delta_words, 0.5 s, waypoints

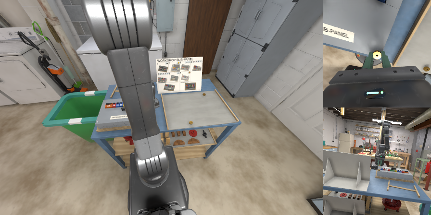R -72 570 451, 0 100 0, 87 0 49, 23. Camera 667, 0 74 67, 100 0 0

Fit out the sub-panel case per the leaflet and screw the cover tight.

R right 1 down 1 near 1 ccw 6 open 10
